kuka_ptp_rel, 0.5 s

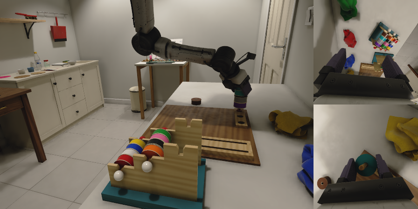R joints -32 16 -76 103 9 -61 112, -186 84 118, -45 45 -77, 71 71 0, 51. L joints 56 15 -41 79 45 -115 39, 607 135 402, 0 0 -100, 0 -100 0, 94. Torso joints 587. Base. Camera 654 6 356, -88 -31 -35, -32 95 -6

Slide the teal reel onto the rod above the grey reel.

R: PTP_REL {A1 0.15, A2 -0.23, A3 0.12, A4 -0.82, A5 0.24, A6 0.51, A7 -0.27}
R: GRIP(65.5)
L: PTP_REL {A1 0.04, A2 -0.01, A3 0.00, A4 -0.05, A5 0.00, A6 0.01, A7 -0.02}
